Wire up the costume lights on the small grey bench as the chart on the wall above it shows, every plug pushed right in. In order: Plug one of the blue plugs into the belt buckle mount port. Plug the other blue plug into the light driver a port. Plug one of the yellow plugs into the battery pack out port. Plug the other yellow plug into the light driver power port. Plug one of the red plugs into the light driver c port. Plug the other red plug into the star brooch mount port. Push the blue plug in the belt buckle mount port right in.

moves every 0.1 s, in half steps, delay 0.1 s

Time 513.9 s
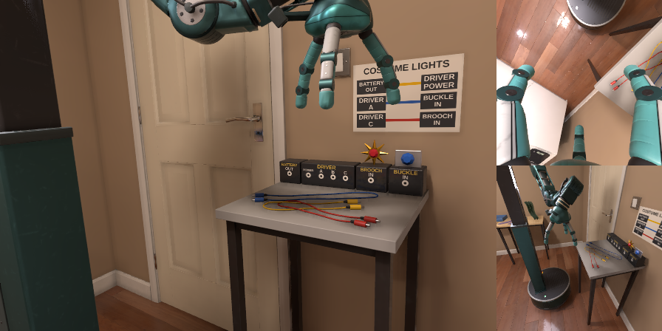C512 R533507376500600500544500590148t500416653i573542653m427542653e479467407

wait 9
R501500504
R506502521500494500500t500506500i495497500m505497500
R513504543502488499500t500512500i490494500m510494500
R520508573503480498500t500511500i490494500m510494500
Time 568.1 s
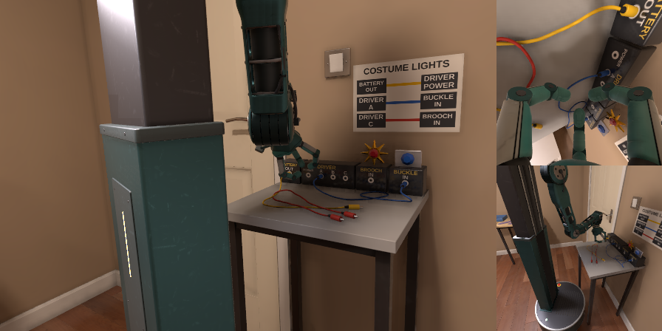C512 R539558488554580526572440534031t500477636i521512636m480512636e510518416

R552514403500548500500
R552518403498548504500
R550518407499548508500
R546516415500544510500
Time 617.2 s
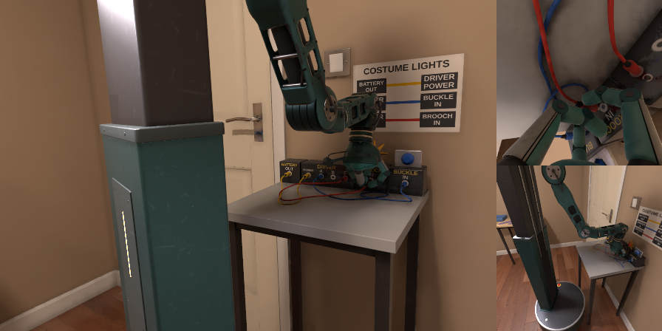C512 R580571480524591534552458574021t500529604i512507634m488507634e531512424

hold
hold
hold
R505504506497498502500
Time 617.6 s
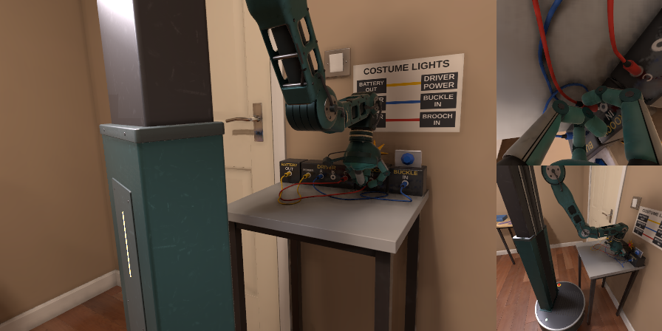C512 R580571480524591534552458574021t500528604i512507634m488507634e531511424

R508506511495498504500
R507504512
R504502509498500501500
R505500506
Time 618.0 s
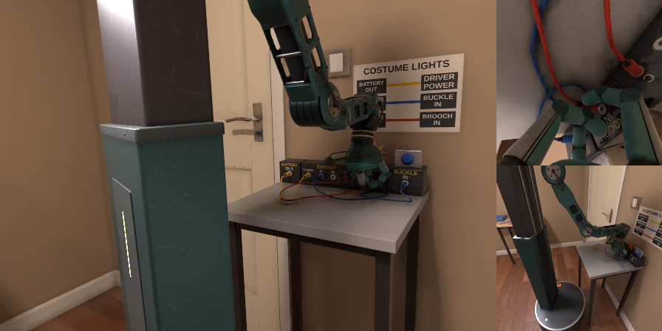C512 R581572482522592533552461576021t500529604i512507634m488507634e534509427

R505500506
R505496506
R504494505
R504492505
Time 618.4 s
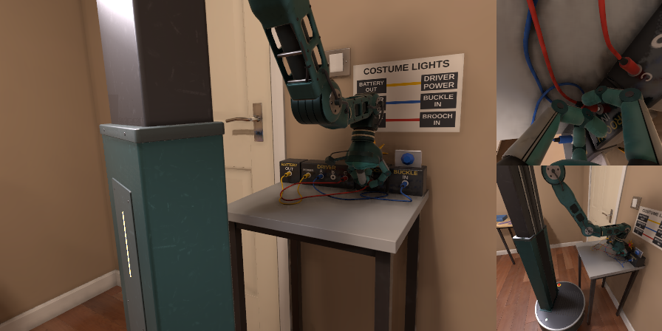C512 R581572483522592532552461576021t500529604i512507634m488507634e535508428

R505492506
R507494510
R510496513
R512496516
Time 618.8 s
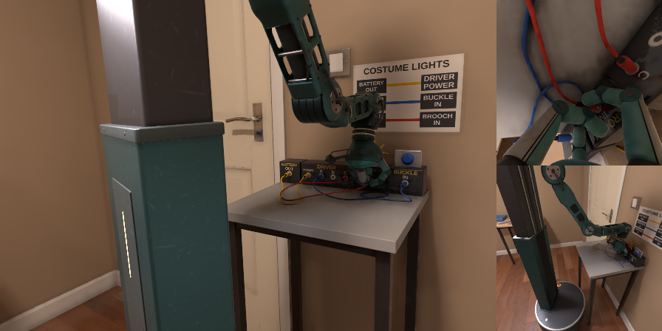C512 R582571484522592532553462576021t500529604i512507634m488507634e535508429

R515494519
R517494522
R518492524t500501501
hold
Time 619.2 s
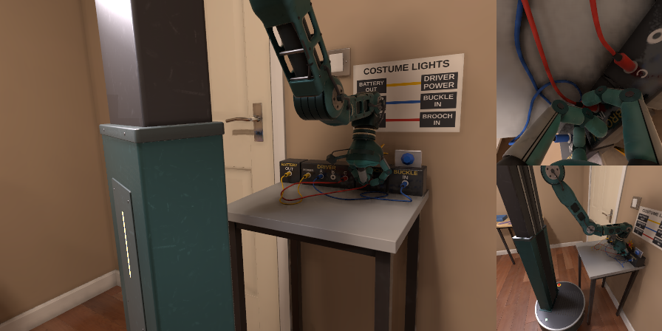C512 R583571485521592532553462576020t500529604i512507633m488507633e537506431

R511496514t500501502
R506498508
R501498502
R499500498t500499498
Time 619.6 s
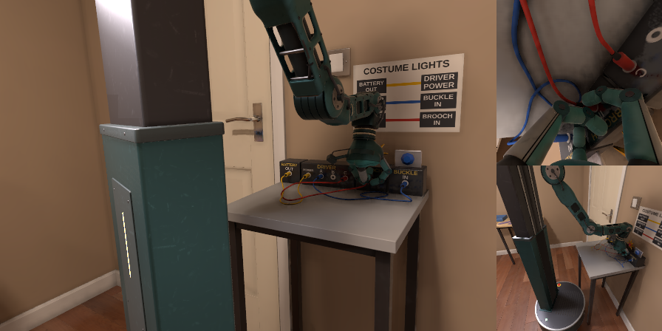C512 R583571485522592532552461576021t500530606i512507633m488507633e537506431

R499500498
R499500498
hold
R499500498
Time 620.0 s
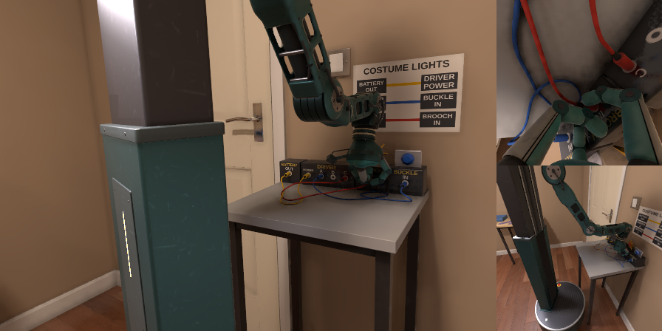C512 R583571485522592532552461576021t500529604i512507633m488507633e536507430

hold
Rt500500501i491495494m509495494
Ri497498498m503498498
Rt500499500i501500500m499500500
R500498500
R500498500t500498501i501501500m499501500
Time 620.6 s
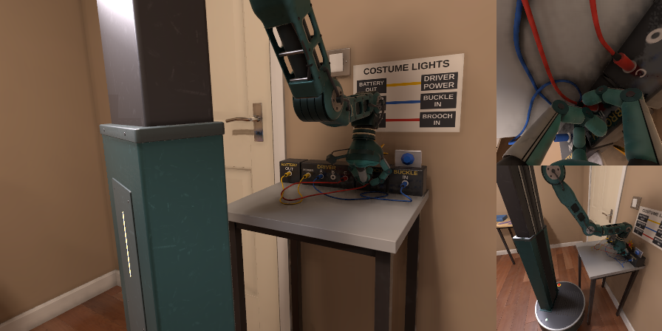C512 R583571485522592532552461576022t500528605i513507634m487507634e536507430

R499494498t500497501i502501499m498501499
R496488495502500499500t500485513i506503500m494503500
R497474492508500494500t500466524i511506502m488507502
R494464489516500488500t500464524i511506503
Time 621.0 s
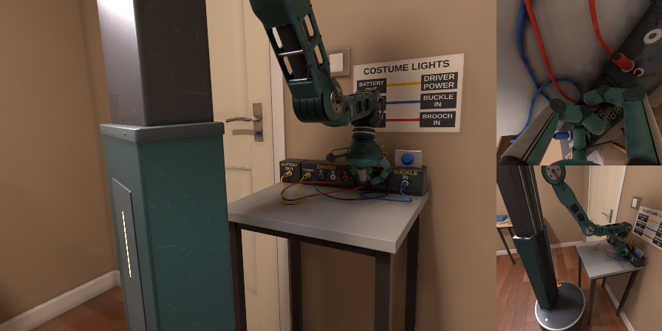C512 R582570484522592533552460576022t500523609i515509633m485509633e535508429

R492466489522500486500t500470516i507504502
R493472485522500486500t500482508i502501501m499501501
R508470474519500488500t500489504i499499501m502499501
R527468459514500489500i497498501m503498501
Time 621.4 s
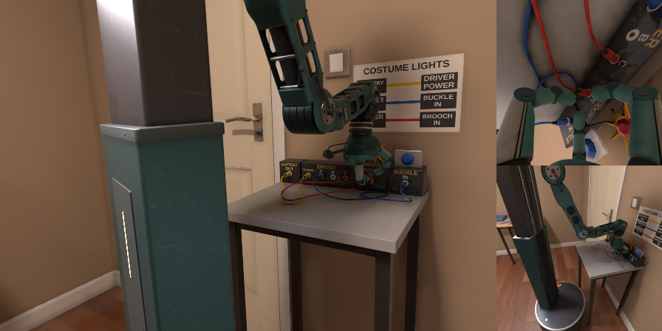C512 R581563482530584544548446569034t500483634i525515636m475515636e529513420

R552480453t500497501i496498500m504498500
R569498455502500499500
R568504461495500504500m502499500
R556504468492500506500
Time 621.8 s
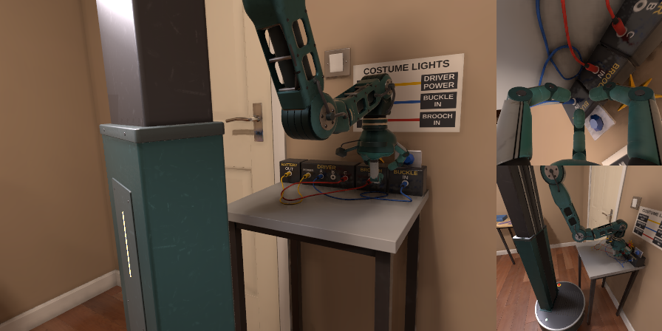C512 R590558473534580550545440566032t500477636i522513637m478512636e530515415

R539502478492502503500
R523502487494502502500
R511500494
hold
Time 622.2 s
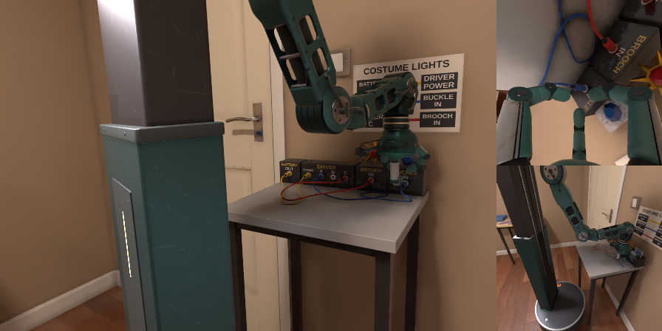C512 R599559468532583546547444568031t500477637i521512637m479512636e536512416

hold
hold
Rt500509507
Rt500509506
Rt500517497
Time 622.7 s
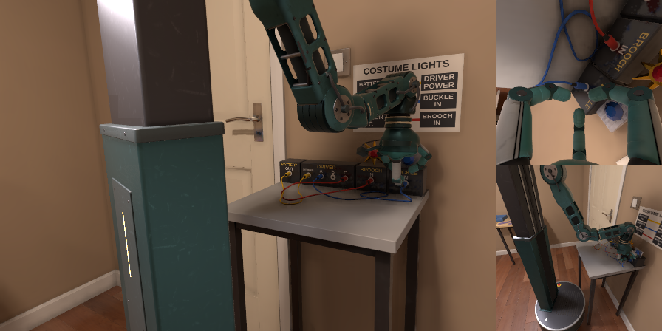C512 R600559468531583545548445568030t500479639i521512636m479512636e537512417

Rt500521489
Rt500521487
Rt500519486
Rt500517484
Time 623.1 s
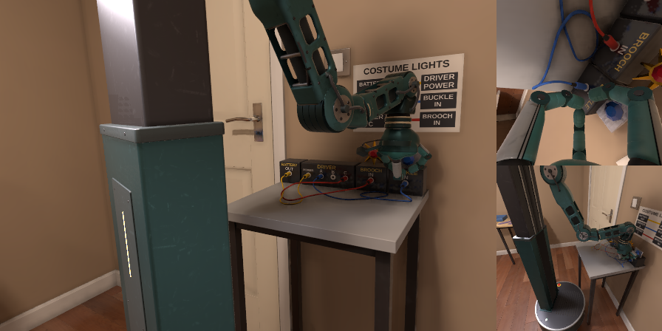C512 R600559468532583545548445568017t500503632i521512637m479512636e537512417

Rt500515484
Rt500514485
Rt500510489
hold
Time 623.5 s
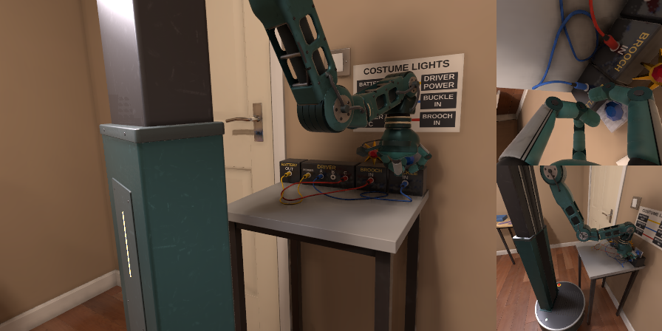C512 R600559468532583545548445568031t500524612i521512637m479512636e537512417

hold
R502510503495500504500t500501500
R504518505492500506500
R506524508489500508500
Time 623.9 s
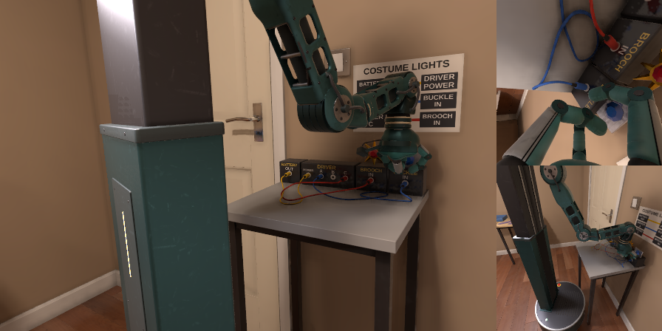C512 R600560468531584544548446569035t500529606i521512636m479512636e537511417

R506530511486500508500
R506532511486500508500
R504534509490500507500
R504526505
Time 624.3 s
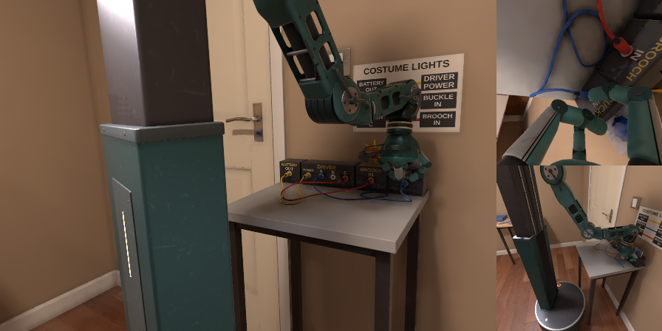C512 R601566470526589537551455573035t500530607i521512636m479512636e542508422

R501518502
R500508500
hold
hold
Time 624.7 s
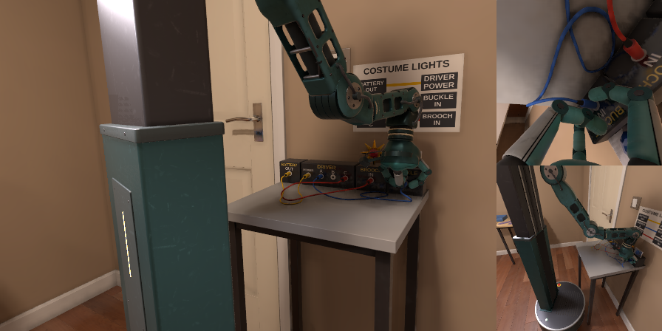C512 R601570470524591535552458574035t500530607i521512636m479512636e544506424

Ri493496502m507496502
hold
Ri489493494m511493494
Ri488493491m512493491
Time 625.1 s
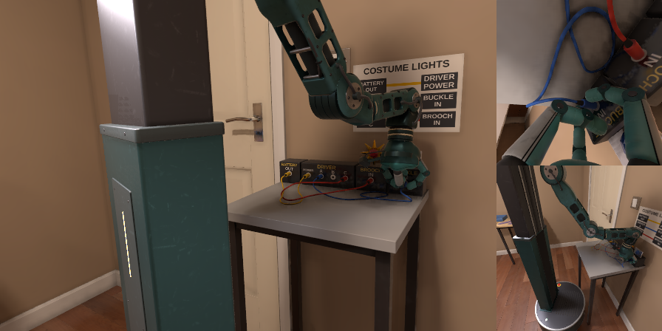C512 R601571471524591535552457574027t500530607i516509638m485509638e544506424

Ri488493490m512493490
Ri488493490m512493490
Rm512493490
Rt500499498
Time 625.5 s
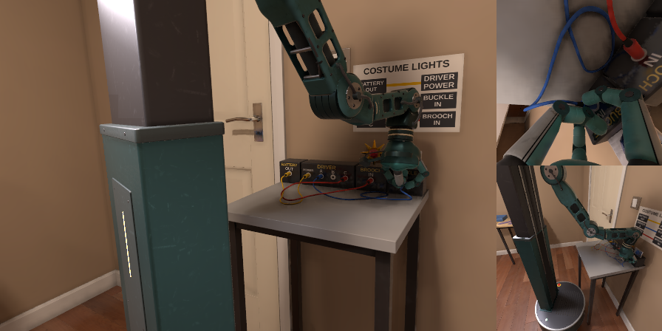C512 R602571471524591535552458574021t500530607i512507635m488507635e544506424

Rt500499497
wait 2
R501498502
R505500506
R507498510
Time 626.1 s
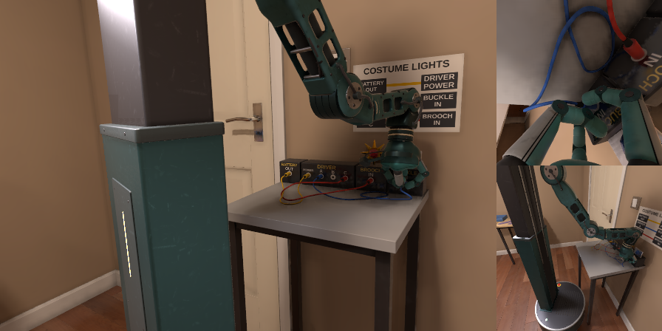C512 R602571471524591535552458574021t500529604i512507634m488507634e544506424

R510498513
R513496518
R516494521t500501502
R513496518t500500499
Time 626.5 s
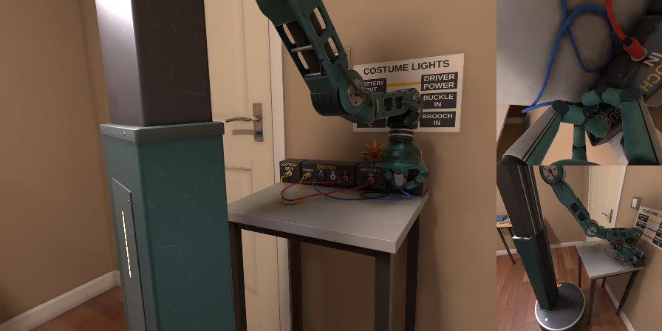C512 R602571471523591534552458574020t500529604i512507633m489507633e546504425

R511496514
R505498506t500500499
R500498500
R498500497t500500501
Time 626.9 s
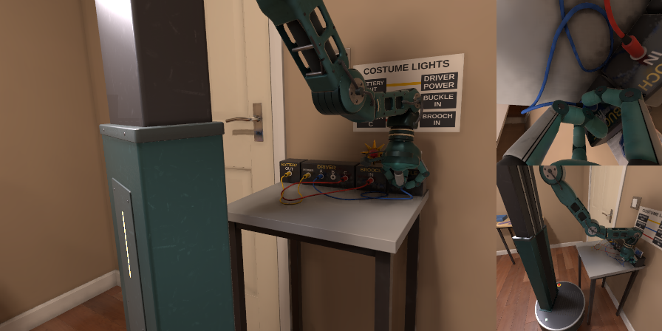C512 R602571472524591535552458574020t500529603i512507633m489507633e546504425

R498500497
R498500497
hold
hold
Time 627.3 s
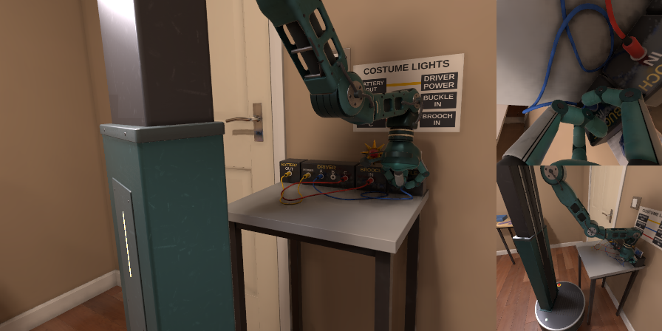C512 R602571472524590535552457574021t500529604i512507634m488507634e545505425

Rt500501502i508504500m492504500
Rt500500499i513508508m487508508
Ri514508508m486508508
Ri506504506m493504506
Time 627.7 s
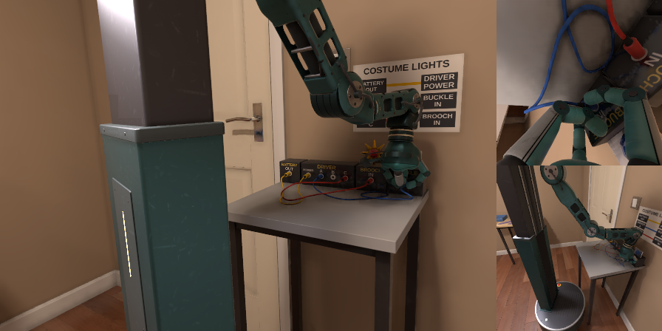C512 R602571471524591535552458574029t500529605i517510635m483510635e545505425

Ri497498503m503498503
Rt500500501i493496503m507496503
Ri493496502m507496502
Rt500500502i496498503m503498503
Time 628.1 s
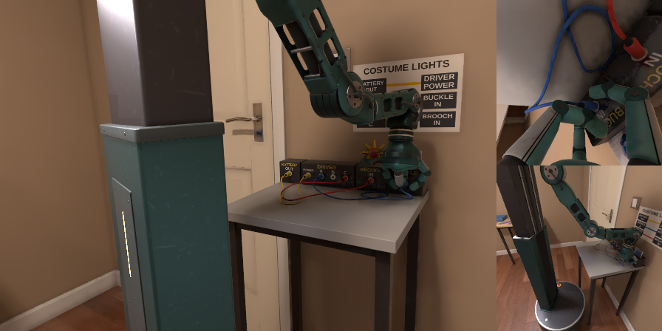C512 R602571471524591535552457574035t500529603i521512643m479512643e545505424

Ri499500503m500500503
Rt500501502i501501504m499501504
Ri503502504m498501504
Ri503502504m497502504
R500498500i504502504m496502504
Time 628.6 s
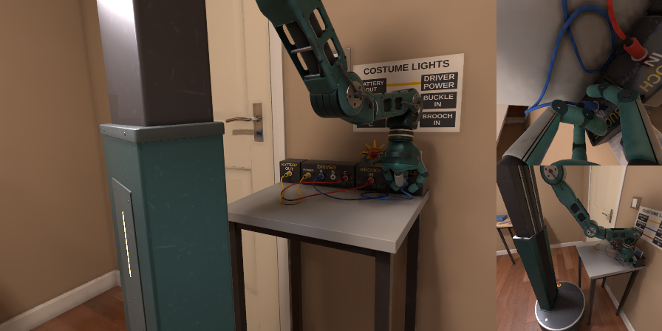C512 R602571471524591535552457574034t500530607i520512649m480512649e545505424

R499488498
R496476495
R494462492502500499500
R496456491503500498500
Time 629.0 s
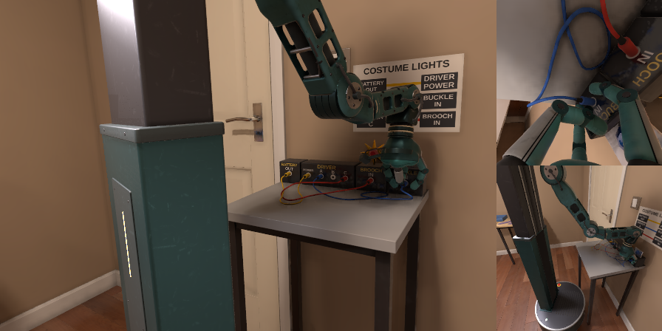C512 R601568471524590535552457574039t500530607i523514652m477514652e544506424

R498468494
hold
hold
hold
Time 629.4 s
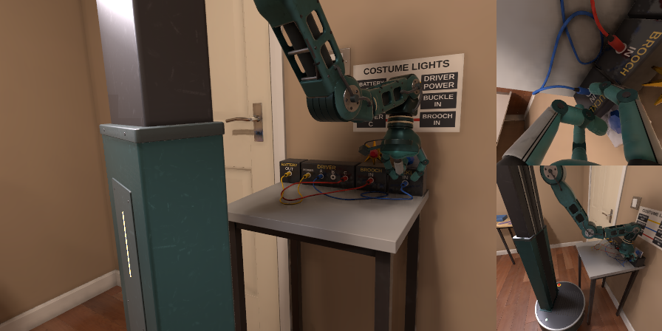C512 R601562470525590536551456573039t500530606i523514652m477514652e543507422

R498490497506500495500t500489511i498499490m502499490
R493478490514500489500t500463526i499499487m501499487
R487476472519500488500t500451528i500500488m500500488
R480480455520500487500t500463517i500500493m500500493
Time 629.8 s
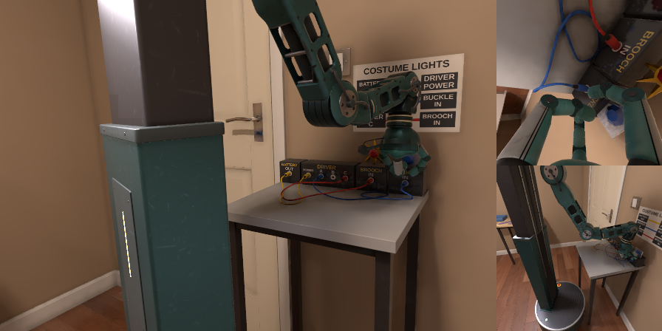C512 R600559469529586542549449571019t500506626i521512642m479512642e540510420

R478486434519500488500t500479505
R477488417514500489500
R478490409513500490500t500497500
R481492409510500493500
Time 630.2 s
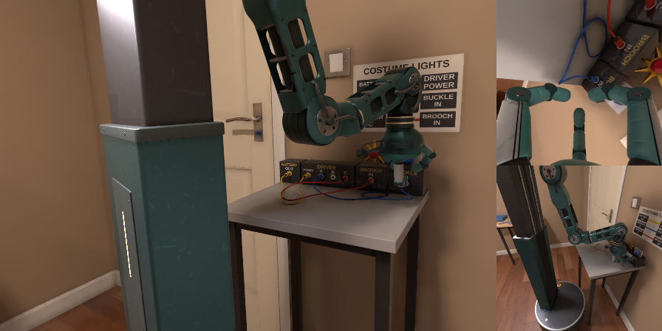C512 R596556454536578552544437564031t500476636i521512637m479512637e528517407

R481492419508500494500
R483492428505500496500
R488496444503500498500
R492498463
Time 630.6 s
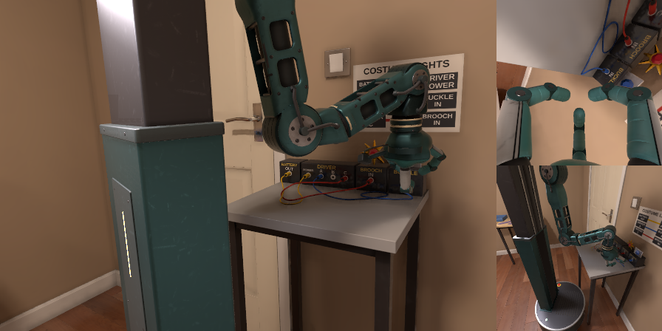C512 R592554438539573556542432560031t500476637i521512637m479512637e517520399

R497498482502500499500
hold
hold
hold
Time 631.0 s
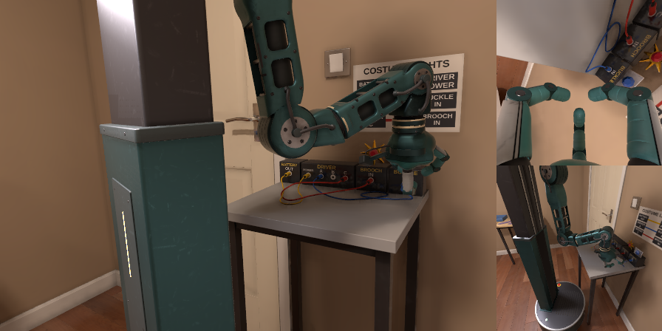C512 R591554434539572557541431559031t500476637i521512637m479512637e515520397

hold
hold
hold
hold
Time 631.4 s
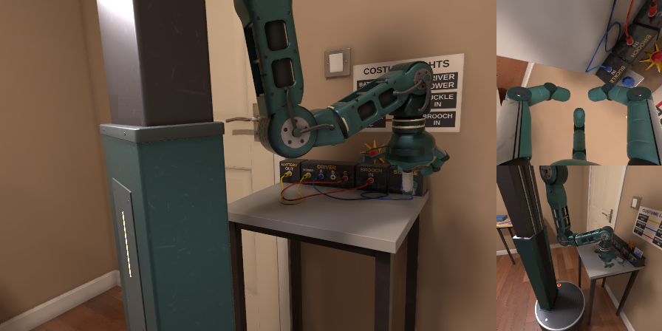C512 R591554434539572557541431559031t500476637i521512637m479512637e515520397

hold
hold
hold
hold
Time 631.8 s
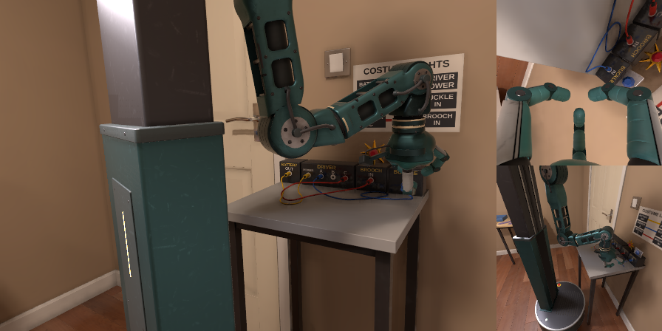C512 R591554434539572557541431559031t500476637i521512637m479512637e515520397

done
